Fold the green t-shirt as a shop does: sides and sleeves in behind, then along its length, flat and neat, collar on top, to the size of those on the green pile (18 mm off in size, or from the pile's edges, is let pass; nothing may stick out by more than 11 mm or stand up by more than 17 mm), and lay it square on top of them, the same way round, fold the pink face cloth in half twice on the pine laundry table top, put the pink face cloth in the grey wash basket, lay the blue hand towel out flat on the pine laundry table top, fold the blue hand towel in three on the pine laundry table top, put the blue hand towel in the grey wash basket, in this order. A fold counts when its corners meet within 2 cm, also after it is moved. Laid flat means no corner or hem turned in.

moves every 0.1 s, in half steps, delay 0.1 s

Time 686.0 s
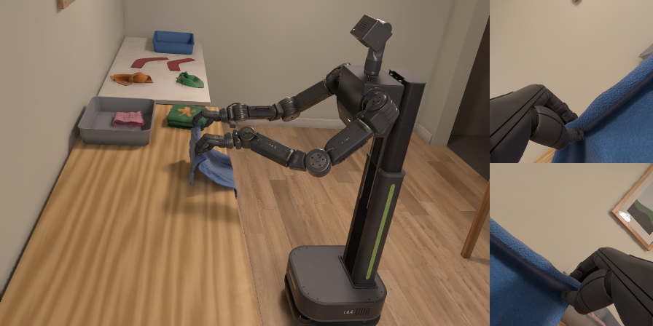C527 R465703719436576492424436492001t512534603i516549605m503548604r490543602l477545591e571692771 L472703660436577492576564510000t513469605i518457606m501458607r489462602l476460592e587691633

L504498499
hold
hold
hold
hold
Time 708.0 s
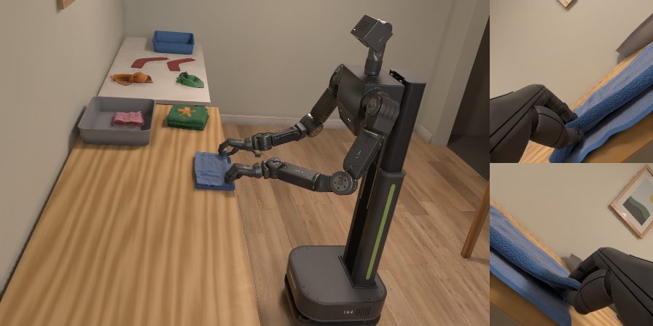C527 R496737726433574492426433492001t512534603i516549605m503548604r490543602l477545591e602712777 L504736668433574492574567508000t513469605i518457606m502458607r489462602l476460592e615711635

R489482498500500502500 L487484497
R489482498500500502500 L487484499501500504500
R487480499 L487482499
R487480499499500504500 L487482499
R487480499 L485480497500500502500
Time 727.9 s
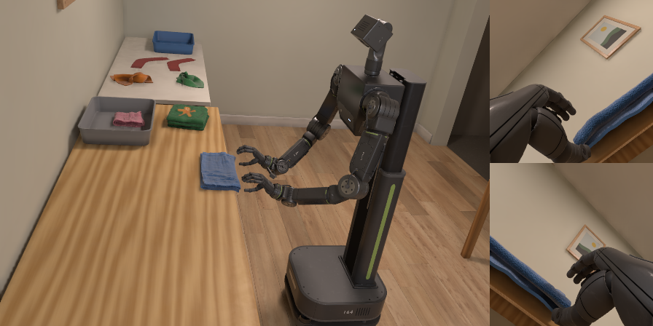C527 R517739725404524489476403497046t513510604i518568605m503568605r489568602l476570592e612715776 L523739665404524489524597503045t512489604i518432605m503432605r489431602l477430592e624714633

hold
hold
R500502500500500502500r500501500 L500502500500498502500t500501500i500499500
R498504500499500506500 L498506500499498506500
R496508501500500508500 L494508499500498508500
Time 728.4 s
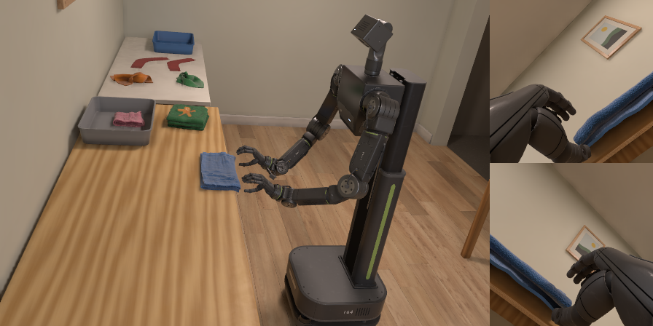C527 R517740725403524489477403498046t513510604i518568605m503568605r489569602l476570592e611715776 L523739665403523489523597503046t512490604i518432605m503432605r489431602l477430592e624714633

R494508499500500508500i500501500m500501500l501501500 L494508499498500509500m500499500l500499500
R491506498500500508500 L492506500498500509500
R491502498500500508500 L492504500500500508500
R487500499500500508500 L490502500499500506500
R485500499499500506500t500499500r500501500 L487500499499500506500r500499500
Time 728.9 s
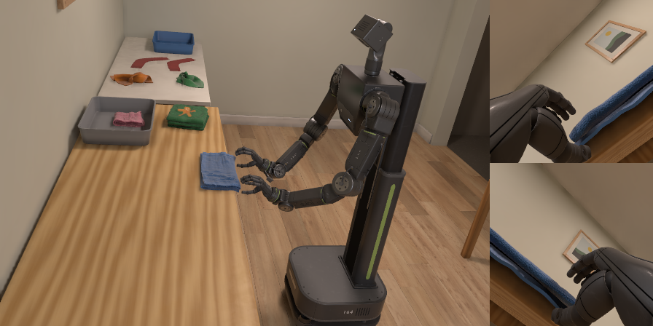C527 R515741725402517488483401498047t513510604i518569605m503569605r489569602l477572592e607715772 L521741665402517488517599502047t512490604i518431605m503431605r489431602l477429592e620714637

R483500498499500506500 L485500497499500506500
R483500498499500504500 L485500497499500506500
R483500498499500504500 L485500497
R483498498499500504500 L487500499499500504500
R485498497499500506500r500499500 L487498497499500504500
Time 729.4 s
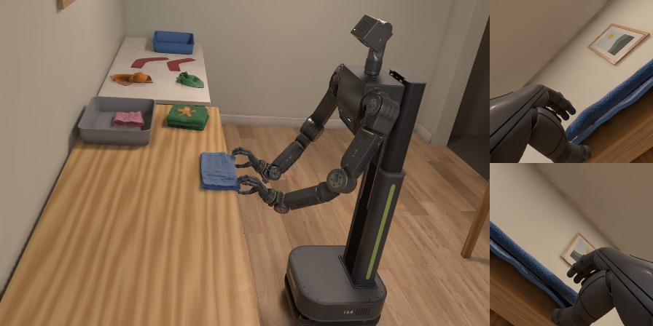C527 R511741724402513488487401498047t513509604i518569605m503569605r489570602l477572592e603714768 L517741665401513488512599502047t512490604i518431605m503431605r489430602l477428592e615713641

R487496497499500506500t500503500i500498500m500498500r500497500l500498500 L489496498499500506500t500498500i500502500m500502500r501502500l500501500
R491492498t500507500i500497500 L494492499t501494500i500503500l500503500
R494488499499500502500t500503500i500498500 L496490499t500498500i500502500m500502500l500501500
R499490502t500504500i500498500m500499500r500497500l500496500 L500490500t500496500i500502500m500502500r500504500l500504500
R500490502t501512498i499493499m500495499r500494500l500493500 L502492500t501487498i500507499m500505499r500507500l500506500
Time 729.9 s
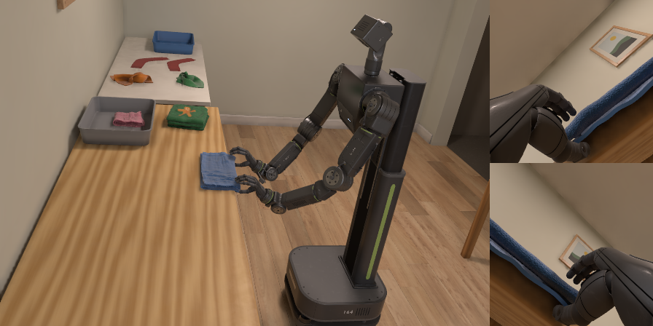C527 R508740724401509488491400499041t513514604i518567605m503567605r489567602l477569592e599713765 L515740664401509488509600501041t513487605i518433605m503433605r490432602l477431592e611712643

R502492501t500504500i500495500m500495500r500495500l500497500 L502494500t500496500i500505500m500505500r500504500l500503500
Ri500496500m500495500r500496500l500497500 L502494500t500501500i500502500m500502500r500504500l500503500
R504496499t500503500i500498500m500499500r500496500l500496500 Lt500492498i500505499m500503499r500505500l500506500
Rt501516496i500492499m500496499r500496500l500495500 Lt500501500i500501500m500502500r500502500l500500499
Rt500503500i500498500m500498500l500497500 Lt500494499i500504500m500502500r500504500l500504499
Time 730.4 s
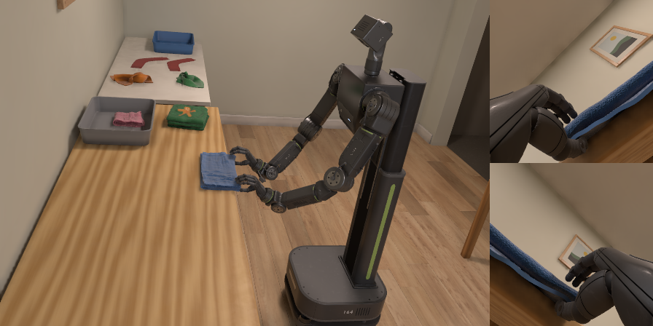C527 R508739724401509488491400499028t513521604i518560605m503562605r489560602l477562592e600713766 L515739664401510488509600501026t513478603i518440605m503438605r490440602l477438592e612712642

Rt499494501i500502500m500499500r500502500l500502500 Lt500505501i500499501r500498500l500499500
Ri500504501 Li500499500
hold
hold
hold
R502494500500500502500t501503500i500497500m500498500r500497500l500498500 L502498501499500502500t500498500i500502500m500502500r500502500l500502500
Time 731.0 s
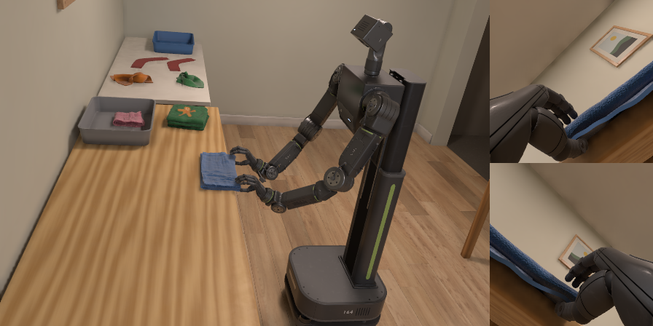C527 R508739724401509488491400499030t512518604i518561606m503561605r489561602l477563592e600713766 L515739664401509488509600501030t513482604i518440605m503439605r490439602l476438592e612712642

R504490499t501504499m500499500r500494500l500494500 L504496501t500497500i500501500m500501500r500506500l500505500
R504494499t501514497i500492498m500497499r500494500l500494500 L502498501t501486497i500506499m500503499
R502500501t500504500i500495500m500496500l500497500 L502502500t500497500i500504500m500504500
R500504500i500496500r500497500l500497500 L502504500t500498500i500504500r500503500l500503500
R500506500t500499502i500498501m500497501r500496500l500496500 L502504500t499501502i500503501m500503501r500505500l500505500
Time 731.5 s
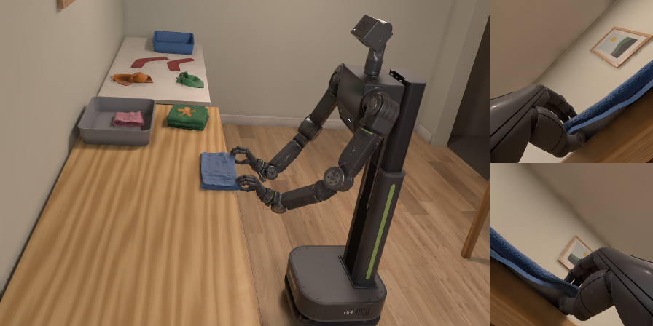C527 R508738724401508488492400499017t513526603i518554605m503557605r489555602l477557592e600713767 L515739664401508488508600501018t513474603i518444605m503443605r490444602l476442592e611712642

R500506500t500501501i500497500m500496500l500496500 L502504501i500504501m500504501
R502506500t500503500i500495500m500495500r500495500l500495500 L500504500t500497500i500504500m500505500r500505500l501505500
R500506502t500505500i500495500m500495500r500494500l500494500 L500504500t500494500i500506500m500505500r500505500l501506500
R500506502t500505500i500495500m500495500r500494500l500494500 L500504500i500507500m500506500r500505500l500506500
Rt500505500i500494500m500495500r500494500l500494500 Lt500495500m500506500r500506500l500506500
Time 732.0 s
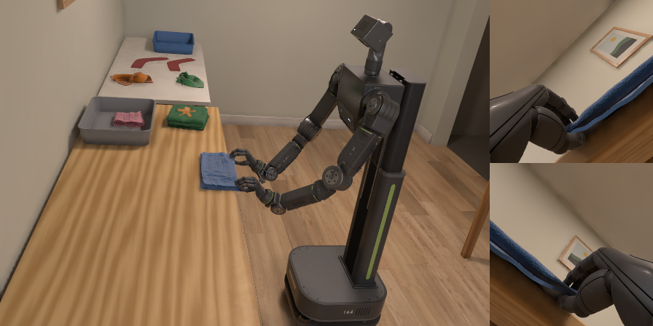C527 R508740724401508488492400499010t513527605i518549606m503551605r489548603l477550592e599713765 L515740664401508488508600501011t513473605i518450606m503449606r490451602l477450592e611711644

R502502500t500506500i500493500m500495500r500494499l500494500 L502500501t500493499i500508499m500506499r500506500l500506500
Rt500507500i500492499m500494500r500494499l500494500 Lt500496499i500509498m500507499r500506500l500506500
Rt500504499i500491498m500494500r500494499l500494500 Li500509498m500507499r500506499l500505499
Ri499495498m500493499 Li499504499m500508499r500505499
Ri499496499m501492499 Lm500508499
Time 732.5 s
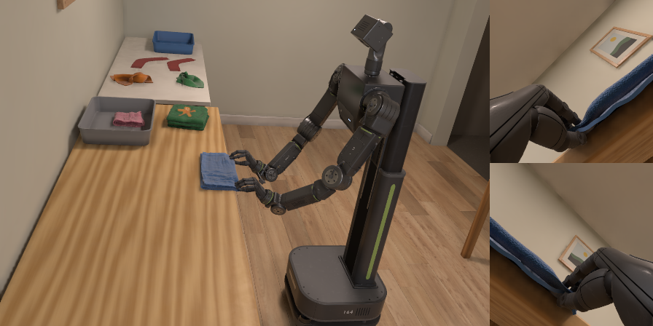C527 R508741724401508488492400499007t513526606i519545606m503546607r489541603l476541592e598713764 L515741664401508488508600501007t514475606i519455606m503455607r489459603l477459592e610711644

Rt501518495i499491497m501495497 Lt500484495i499508497m501505497
Rt502530489i498484494m501493495 Lt502471490i499515494m501508495
Rt504539481i498479490m501490493 Lt504461481i498520490m501511493
Rt504539480i496479490 Lt504461481i498520490
hold
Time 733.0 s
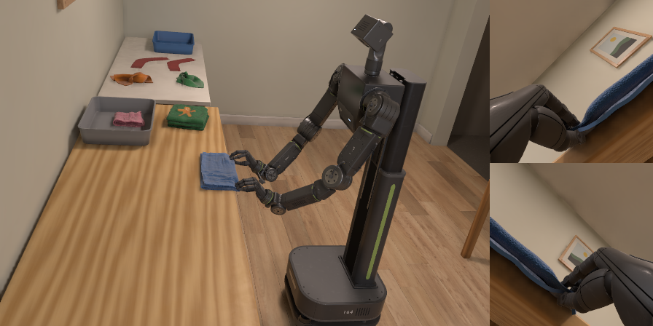C527 R508741724401508488492400499004t513528606i519544606m503545606r489540603l477540592e598713764 L515741664401508488508600501004t513472605i517456606m501456607r489461603l477460591e610711644

hold
R500498500 L500498500
R498488500501502494500 L500490498501498496500
R498478500502502489500 L500478498502498489500
R498470500501500485500e530508540 L498470499503500485500
R498466500501500485500 L498466500503502485500
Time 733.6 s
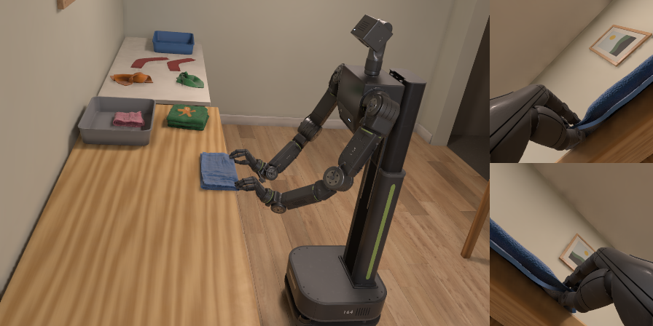C527 R508739724401512489488401498003t512529606i518545606m503545606r489540602l477540592e600713767 L515739664401511487511599501003t514471605i518456606m501456607r489461602l477460591e612712642

R498466500502500483500 L498466499502500483500
R496466499502500483500 L496464499502500483500
R494466499502500483500 L493466497502500481500
R489466498502500481500 L489466498502502481500e521502485
R485464499503500479500 L487466497504500481500e518502490
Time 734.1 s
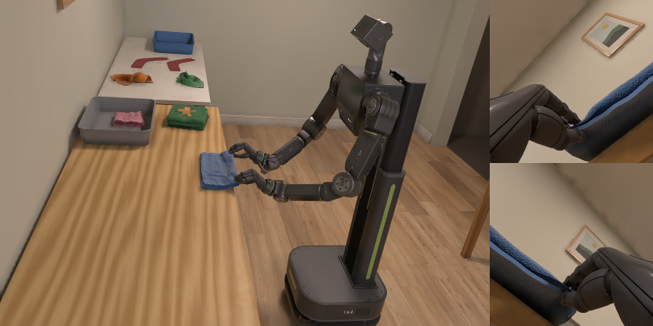C527 R506733724404525490475403497003t512529606i518545606m503545606r489539602l477540592e606714774 L513732664404525488525597503003t514471605i518456606m501456607r489461602l477460591e619712633

R483464498503498479500 L483464498503500479500e515502494
R481462498503498477500 L479462497503500477500m504512494
R477462497503500477500 L477460497503500477500
R474458496502500475500 L474458496502500475500
R470454497502500475500e502508465 L470456497504500474500
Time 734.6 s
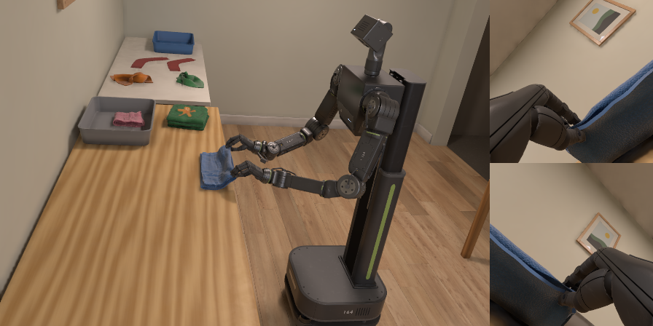C527 R502725723410542490458409495003t512529606i518545606m503545606r489539602l477540592e610715775 L509725663410542489541591505003t514471605i518456606m501456606r489461602l477460591e622713632

R467450498504500472500e481498480 L466452496504500472500
R462450497504500472500e453486503 L462450497504500472500
R459448493504500472500 L460448495504502472500
R457450494503500470500 L458448496503502470500
R459448493503498470500 L460446495503500470500
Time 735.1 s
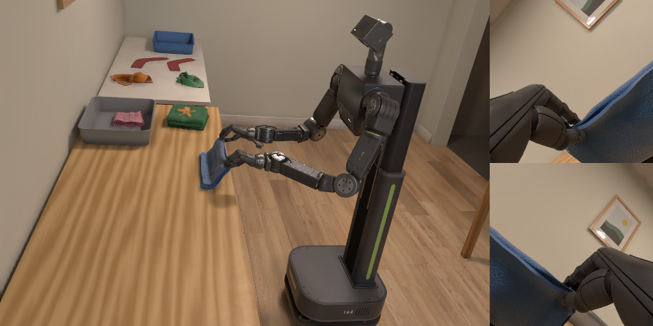C527 R494715723420560491441420494003t512529606i518544606m503545606r489539602l477540592e604714772 L501715662421560490559580508003t514472606i518456606m501456606r489461602l477460591e617712633

R462446495503498470500 L462444497504500472500
R466444496504500472500 L464444496504500472500
R466442496504500474500 L467444498502502475500
R468444495503500477500 L468444495503500477500
R470444497503498477500 L470442495503500477500
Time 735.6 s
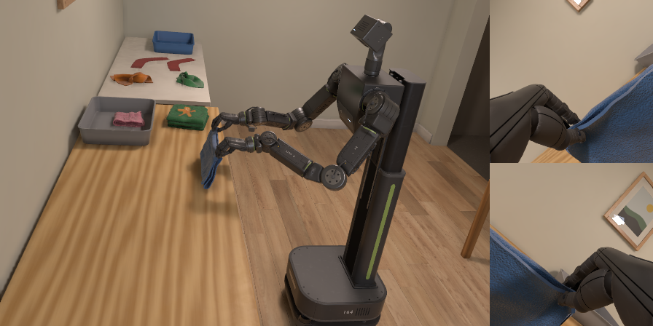C527 R485704721435576493425435492003t512529606i518544606m503544606r489539602l477539592e586704775 L492704662435576492575565509003t514472606i518456606m501457606r490461602l477460591e602702629

R476444495501498479500 L475442498503500479500
R479444497502500481500 L479442499502502483500
R483444498503500485500 L483446498503500485500
R485446497501500487500 L487448497501500487500e461458499
R487450499502500489500 L489450498501500487500
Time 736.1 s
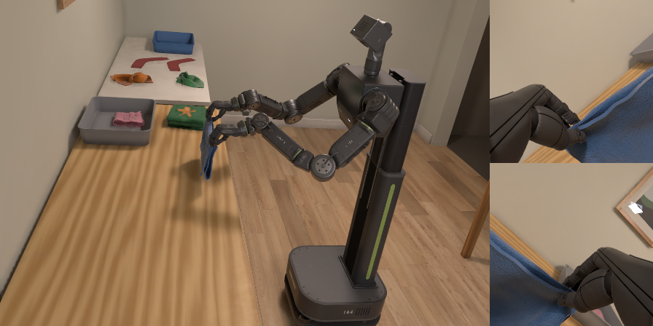C527 R479692720448585494416447490003t512528606i518544606m503544606r489539602l477539592e574695773 L486692661447585494584553510003t514472606i518456606m501457606r490461602l477460591e590693628

R489452498502500489500 L489452498502500489500
R492454500502500491500 L491454498502500491500
R494456499500500492500 L492456500502500491500
R494458499501500494500e473466492 L494460499500500492500
R496460499501500494500 L496460499501500494500
